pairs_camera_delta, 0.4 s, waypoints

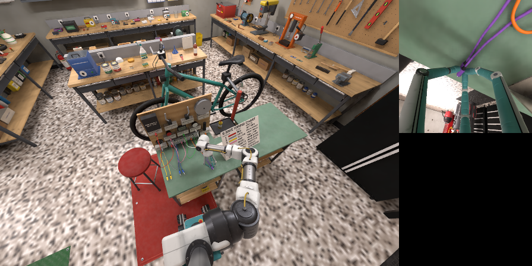R 119 298 1194, 30 82 49, 87 -45 22, 6, tips 0 -20 199, 4 2 200, -5 1 200. Base. Camera 1165, -1 -59 -80

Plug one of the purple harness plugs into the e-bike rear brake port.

position x=+0 y=+3 z=+2 grip=-6 thumb thumb_x=+0 thumb_y=+2 thumb_z=-1 index index_x=-6 index_y=-3 index_z=-3 middle middle_x=+7 middle_y=-2 middle_z=-3 | base forward=+0 left=+0 turn_left=+0.0
